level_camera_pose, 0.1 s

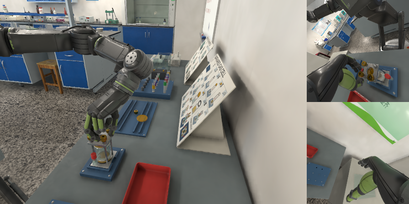R -297 44 42, 0 100 0, 90 0 -44, 96, tips 15 -12 123, 21 106 124, 4 106 125, -13 107 122, -28 104 102. L -138 327 403, -2 99 -15, 84 10 53, 25, tips 15 -27 124, 24 -67 125, 7 -67 125, -10 -40 66, -22 -39 60. Base. Camera 467, 1 48 88, 100 -1 0
R426511260500600500590500456096t500500500i500500500m500500500r500500500l500500500 L465582351498599485584510553025t500500500i500500500m500500500r500500500l500500500 B500500500

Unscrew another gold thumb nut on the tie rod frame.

L466582350492599488599509509026l501500499
